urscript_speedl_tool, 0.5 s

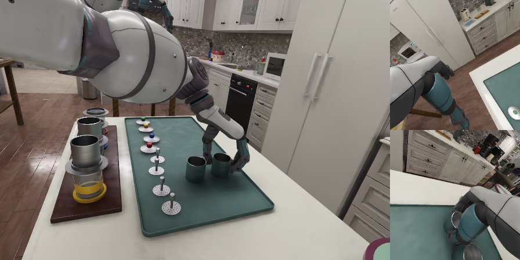R 111 310 519, 1 100 0, 97 -1 -25, 47, tips 22 24 153, 30 91 155, 5 91 154. L -183 -31 992, 0 100 0, -92 0 -38, 119, tips 22 14 152, 30 -130 154, 6 -130 154. Camera 353, 4 39 92, 99 -11 0

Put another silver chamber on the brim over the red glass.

speedl(in_tool([0.000, 0.000, 0.000, 0.00, 0.00, 0.00]), a=5) # right
rq_move(190) # right
set_thumb([0.002, 0.008, -0.003]) # right
set_index([0.000, 0.000, -0.001]) # right
set_middle([0.001, 0.003, -0.002]) # right
speedl(in_tool([0.000, 0.000, 0.000, 0.00, 0.00, 0.00]), a=5) # left
rq_move(0) # left
set_thumb([0.000, 0.000, 0.000]) # left
set_index([0.000, 0.000, 0.000]) # left
set_middle([0.000, 0.000, 0.000]) # left
